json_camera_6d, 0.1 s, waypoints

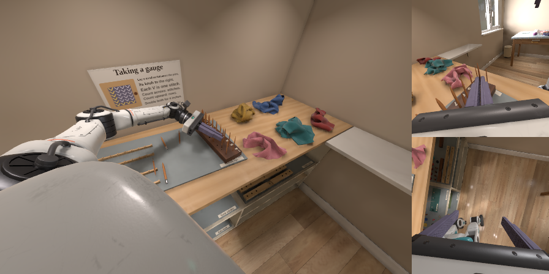R 344 240 49, 7 66 75, 51 62 -60, 128. L 66 0 636, 87 49 -4, -37 61 -70, 4. Base. Head 42 41. Camera 544, 0 -75 -66
{"right": {"position": [0.344, 0.240, 0.049], "rotation": [0.859, -0.423, 0.287, 0.506, 0.624, -0.595], "gripper": 0.128}, "left": {"position": [0.066, 0.000, 0.636], "rotation": [0.318, -0.625, -0.713, -0.370, 0.611, -0.700], "gripper": 0.004}, "base": [0.000, 0.000, 0.000], "head": [0.740, 0.719]}

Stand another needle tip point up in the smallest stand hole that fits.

{"right": {"position": [0.345, 0.240, 0.049], "rotation": [0.856, -0.426, 0.293, 0.512, 0.617, -0.598], "gripper": 0.128}, "left": {"position": [0.066, 0.007, 0.640], "rotation": [0.320, -0.627, -0.710, -0.367, 0.609, -0.703], "gripper": 0.000}, "base": [0.000, 0.000, 0.000], "head": [0.738, 0.720]}
